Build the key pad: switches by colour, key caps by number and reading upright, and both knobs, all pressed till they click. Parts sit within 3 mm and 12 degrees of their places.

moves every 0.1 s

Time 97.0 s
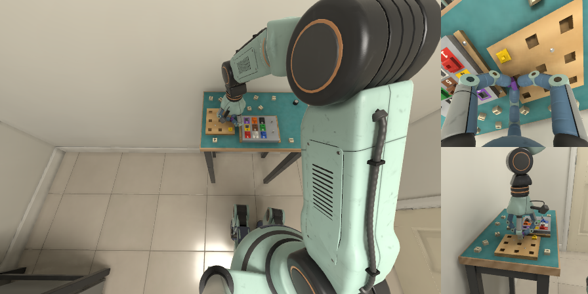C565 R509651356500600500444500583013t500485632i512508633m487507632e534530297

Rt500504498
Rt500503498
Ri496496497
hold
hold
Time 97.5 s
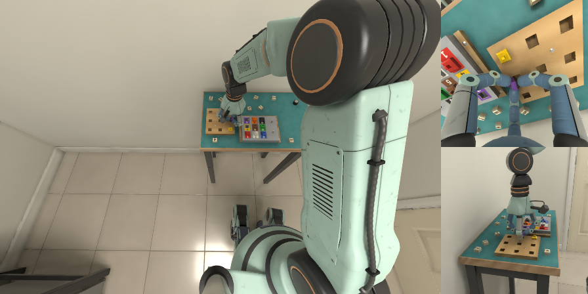C565 R509651356500600500444500583013t500485632i512507633m487507632e534530297

R500493500
R500486500500499499500
R499478500500498496500
R499476500498496492500
R498489500495492484500
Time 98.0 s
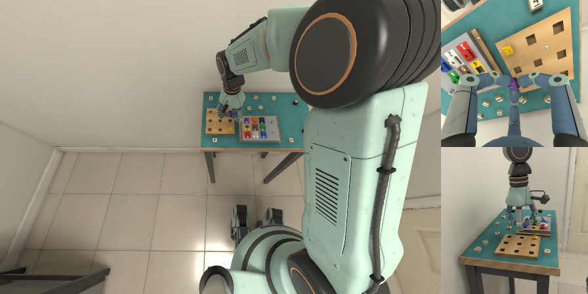C565 R509641356508600498440507580013t500485632i512507633m487507632e533527295

R498506500494490478500t500504498i495496497m505498497
R497513501495491480500t500505497i494495496m506497496
R498511501496495487500
R500507499498498494500
R500505499
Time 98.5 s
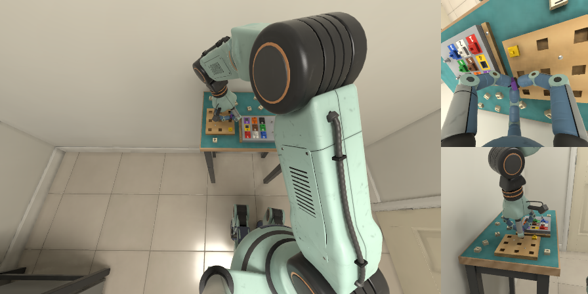C565 R509646355533594494436528572013t500485632i512507633m487507632e524536300

hold
R500501500
hold
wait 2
R500502500498499499500
R500505500496499497500
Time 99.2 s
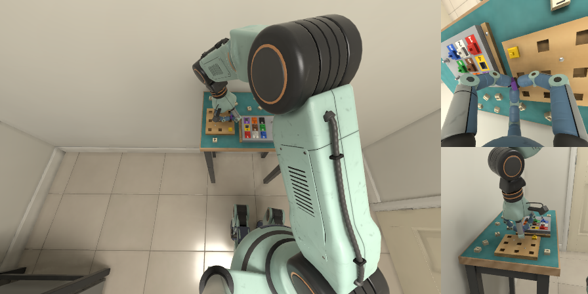C565 R509647355534594492436530571013t500485632i512507633m487507632e523537300

R500507500497499497500
R500507500
R500504500
R500503500
R500502500
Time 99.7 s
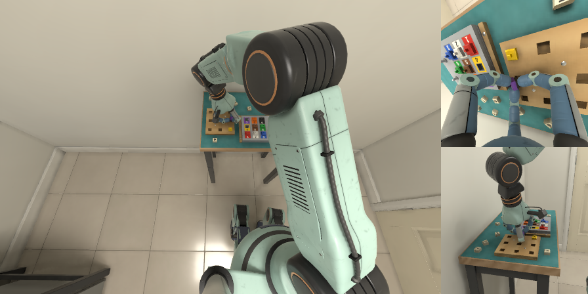C565 R509650355536593491436532570013t500485632i512507633m487507632e522540302

R500502500t500504498i495496497m505497497
Rt500501499i498498499m502499499
Rt500499500i501501500m499501500
Rt500497500i503502500m497502500
Rt500496500i504502500m496502500
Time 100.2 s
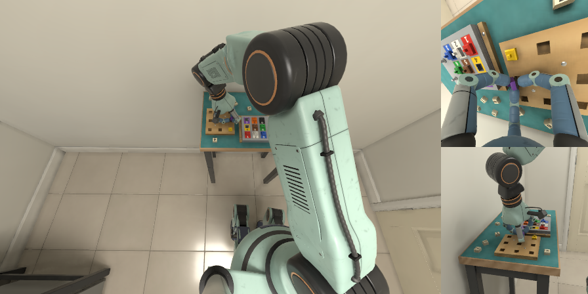C565 R509650355536593491436532570017t500483633i513508632m485508632e522540302

Rm497502500
Ri503502501m499501500
Ri503502501
Ri503503501
Ri504503502
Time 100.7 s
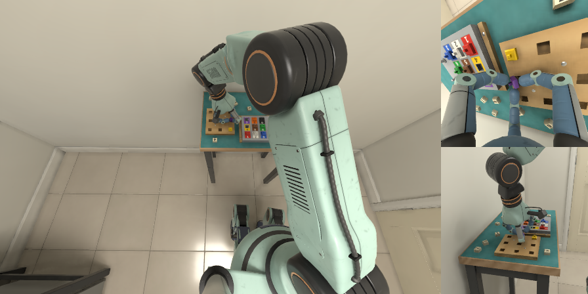C565 R509650355536593491436532570021t500480632i515509632m484509632e522540302

hold
hold
hold
Ri503503502
R499498500
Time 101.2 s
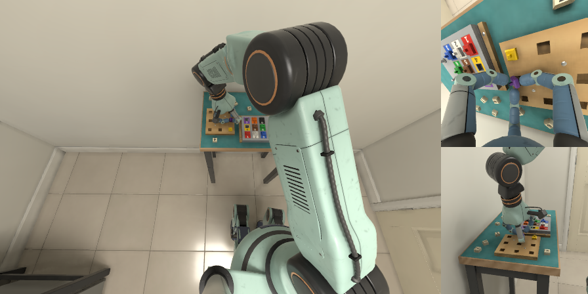C565 R509650355536593491436532570022t500480633i516509632m484509632e522540302

R499494500
R499491501500500502500
R499490501501500506500i500499499
R500490500504500513500i499498499
R500490499506500522500m499500500
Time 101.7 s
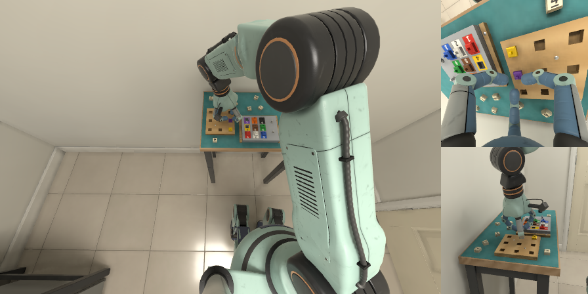C565 R509645355523597494432520571024t500480633i518510633m484509632e526535299

R500491499506500524500
R501495500505500518500
R500499501503500510500
hold
hold
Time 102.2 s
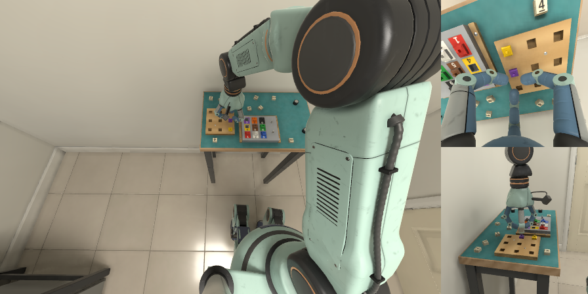C565 R508644356500600500430500571024t500480633i517510633m483509632e534527294

hold
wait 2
R501507499500508500500
R501513499500516500500
R501514499500517500500
R501512500500514500500
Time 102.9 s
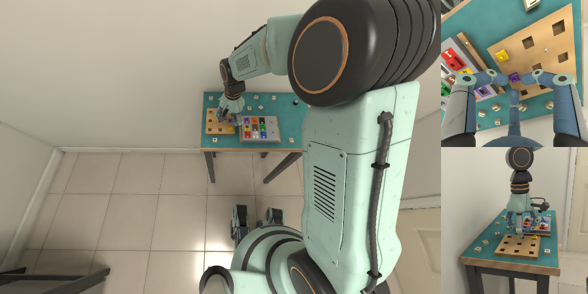C565 R508649355500600500445500584024t500480633i517510633m483509632e534529296

R501510500
R500508500500502501500
R500506500
R500503500500500500500
hold
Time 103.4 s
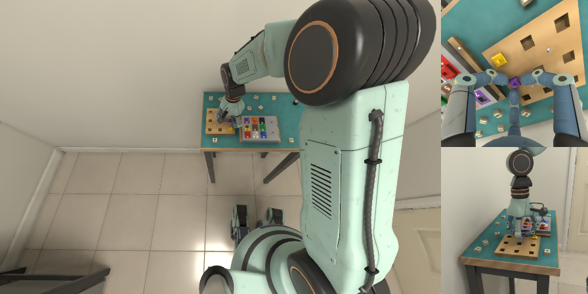C565 R508652355499600500449500586024t500480633i517510633m483509632e533530298

R500500500
Rt500505500i495497499m504498500
hold
Ri495498500m504498500
Rt500499500i500501500
Rt500501498i497499498m502499498
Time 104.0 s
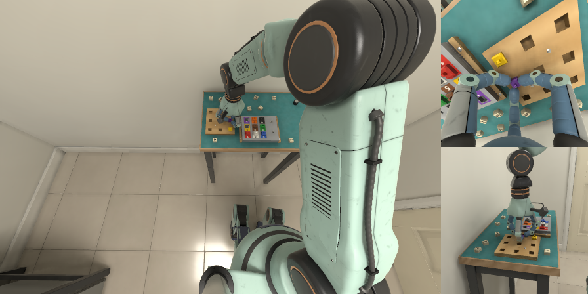C565 R508652355500600500449500586017t500483633i514508633m486508633e533530298

Rt500504497i495497496m505497496
Rt500504498
Rt500503499i497497498m503498498
hold
hold
R500495500
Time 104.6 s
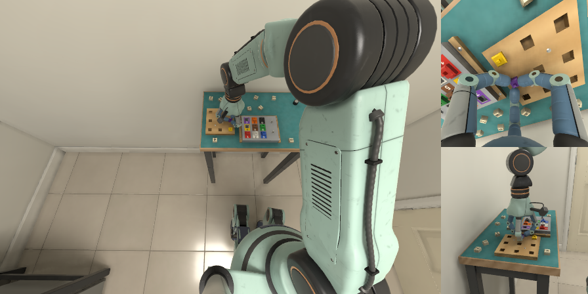C565 R508651355500600500449500586015t500484632i513507632m486508632e533530298

R503488500i497499499
R517479500i496498498m504497498
R532475500
R540486500500501500500
R538502500t500503498
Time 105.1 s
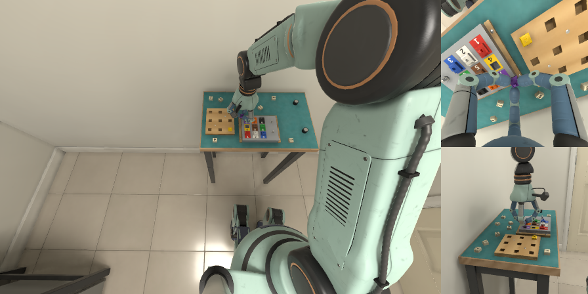C565 R522643356499600500450500586015t500484632i513507632m486508632e540525293

R524510501i496499498m503497497
R508509500
R500506500
R500504500
hold
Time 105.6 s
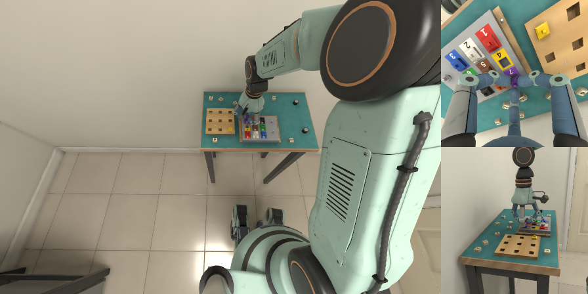C565 R526647356500600500450500586015t500484632i513507632m486508632e542526295

R500501500
hold
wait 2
R500501500499499500500
R500502500498498500500
R500503500
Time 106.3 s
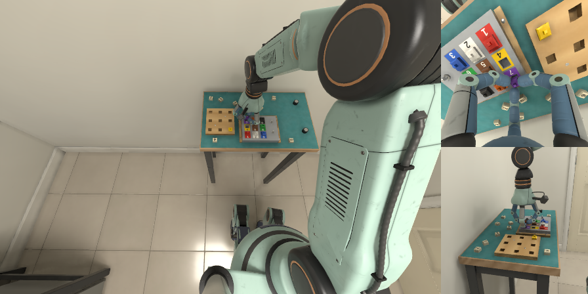C565 R526647356500600498448501585015t500484632i513507632m486508632e542526295

R500504500
R500506500
R500507500i497498498m503496497
R500507500
R500509500i496498498
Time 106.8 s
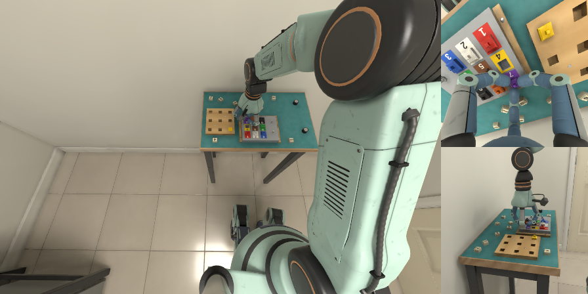C565 R526649356500600498448501585015t500484631i513507631m486508631e542527297

Rt500504498m505496497
Rt500505498i494497497m507497497
hold
Rt500505499
Rt500504499i495498498m505497498
R500503500t500501500i498499500m502499500
R500500500t500499500i501500500m499500500
R500500500t500497500i503502500m497502500
R500498500
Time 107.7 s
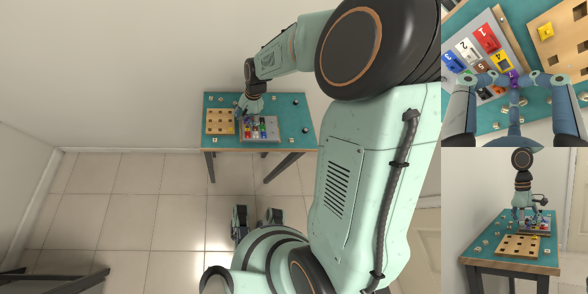C565 R526649356500600498448502585017t500483631i514507631m485508631e542527296

R500492500t500497500i503502500
R497487498t500498501i503502501m498501501
R483489489501500500500
R467494479501501500500t500499501i502501501m499501501
R459501475i501501501m499501501
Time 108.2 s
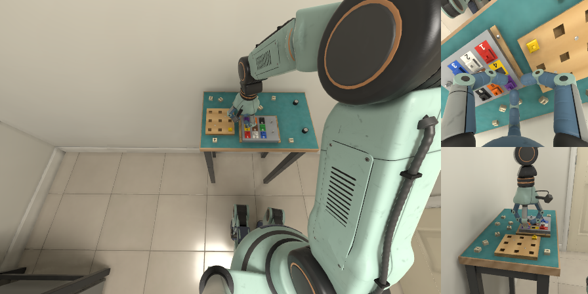C565 R519645351500600499449501586025t500479632i518510631m482510632e539524292

R461507476501502500500
R476507484
R492504494
hold
hold
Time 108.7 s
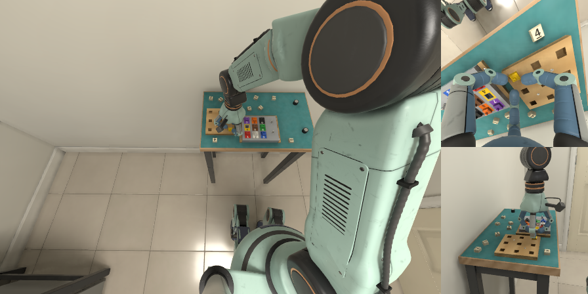C565 R508647344500600500450500587026t500479632i518510632m482510632e534523290

hold
hold
hold
R500504500
R500507500
R500509500
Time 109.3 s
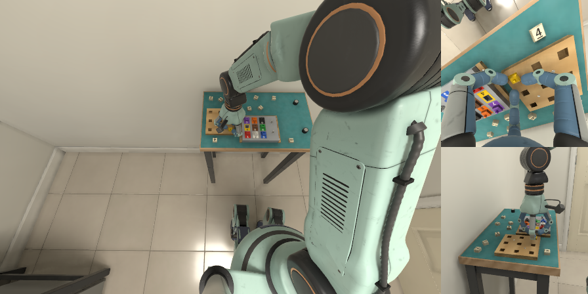C565 R508649344500600500450500587026t500479632i518510632m482510632e534524291

R500509500t500505500i496498500m504498500
R500507500
R500504500t500505500m504498500
Rt500501500i496498500m504498500
Rt500498500i496498500m504498500
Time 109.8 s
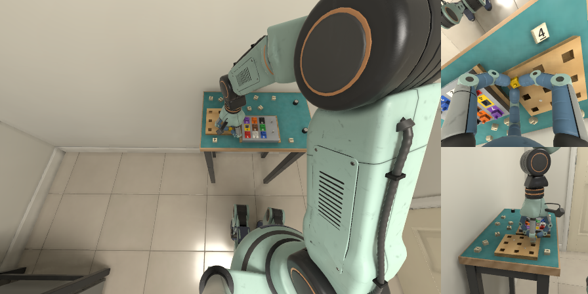C565 R508652344500600500450500587017t500483632i514508632m486508633e534525292

Rm499500500
Rt500501500i499499499m502499499
Rt500504498i497499497m504498497
hold
R500500500i497498498m504497497
R500495500
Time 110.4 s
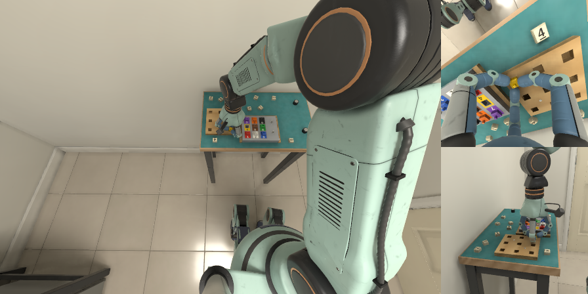C565 R508652344500600500450500587015t500483632i513507631m487508632e534525292

R503488501t500504499m504496497
R517478503
R533474505
R541486506499500500500
R538503506
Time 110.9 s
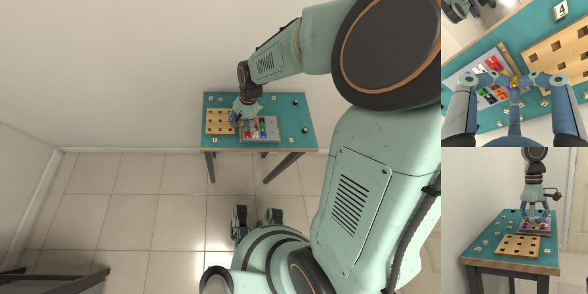C565 R522643346499600500450500587015t500483633i513507632m487508632e540520288

R523510504
R508509501
R501506500
R500504500
hold
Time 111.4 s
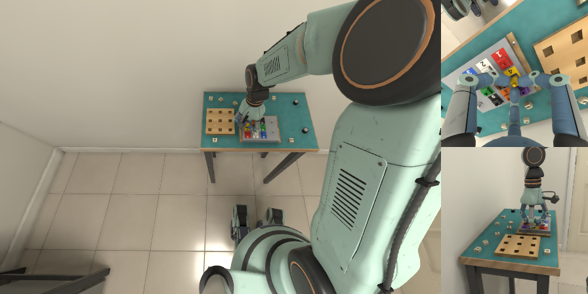C565 R526647347500600499450500587015t500483633i513507632m487508632e542522290

R499501500
hold
hold
hold
R500501500499500499500
R500502500497500499500
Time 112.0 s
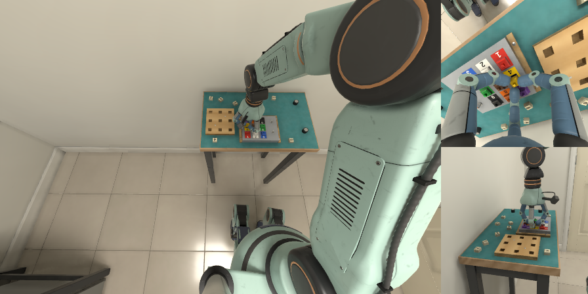C565 R526647347501600498450502587015t500483633i513507632m487508632e542522291

R500503500497500499500
R500504501
R500505501t500504497i498498499m503495497
R500507500
R500508500
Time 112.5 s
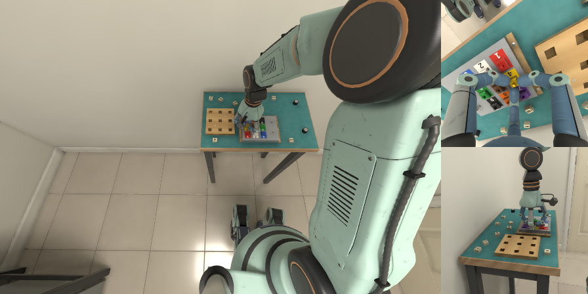C565 R526649347501600496450504586015t500483632i513507631m486507632e541524293

R500509500i497498499m504496497
Rt500506497m505495497
Rt500506498i494497497m507497497
R500507500
hold
Rt500504499i495498498m506497498
R500503500t500501499i498499499m502499499
R500500500t500499500i501500500m499500500
R500499500t500497500i503502500m497502500
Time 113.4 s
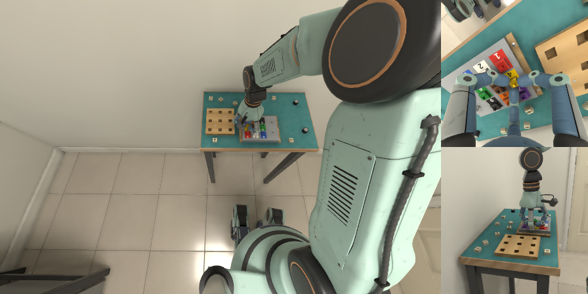C565 R526649347501600496450504586016t500482631i513506631m486507631e541524293

R500498500t500497500
R500493500i504503501m497502501
R499488501t500499501m498502501
R494488505500502500500i503502501m498502501
R488492512500505500500t500499501m498502501
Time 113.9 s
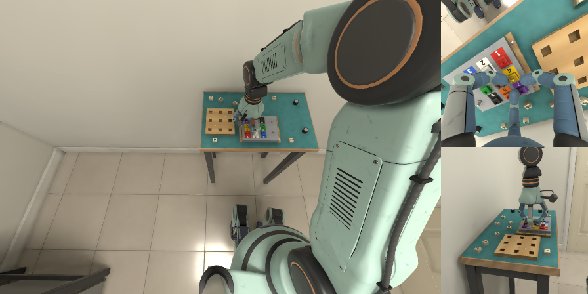C565 R525645348501600496451504587024t500479632i517510632m483510632e541523291

R477497525501509500500
R467500535501513500500i501501501
R461501541501516500500t500499500
R460500542502517500500
R460500543502517500500
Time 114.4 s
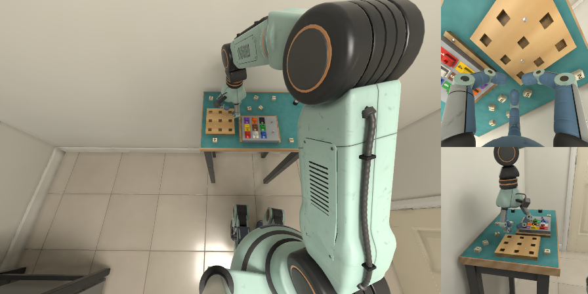C565 R507644366501600497474503596027t500478632i519511633m481511633e533534301

R460502542502516500500
R460506542502516501500
R464510539502515501500
R473510529502511500500
R483509518501507500500
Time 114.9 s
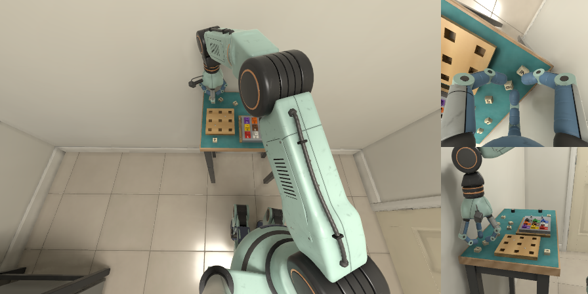C565 R488647386501600499501501600028t500478632i519511633m481511633e521558312

R492506509501504501500
R498505503
hold
hold
hold
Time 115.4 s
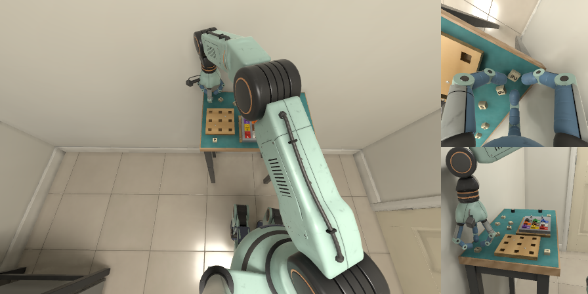C565 R486649389500600500504500600028t500478632i519511633m481511633e520562313

hold
hold
R500504500
R500507501
R500509501
R500509500t500505500i496498500m504498500
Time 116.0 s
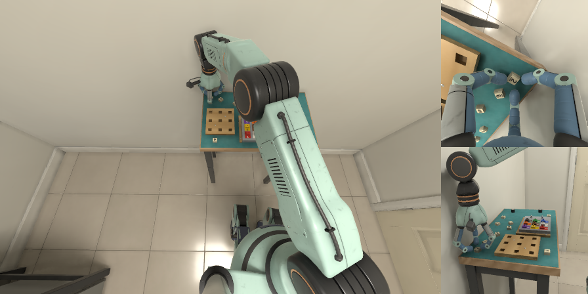C565 R486652389500600500504500600028t500478632i519511633m481511633e520563314

R500507500
R500504500t500505500i496497500m504497500
Rt500504500i496497500m504497500
R500501500i496497500m504497500
Rt500499500i498500499m501499499
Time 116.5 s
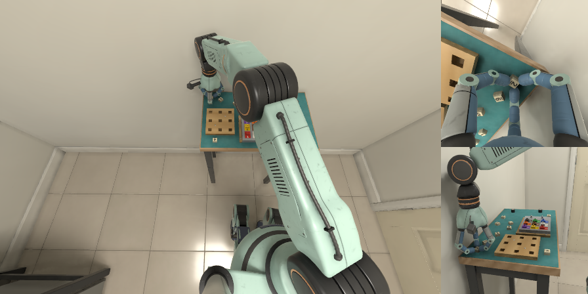C565 R486654389500600500504500600017t500483633i514508634m486508633e520564314

Rt500501498i496498497m504498497
Rt500503497i494497495m506497495
hold
R500499500t500504498i494497496
R500492500t500504497i493496495m507497496
R500484499
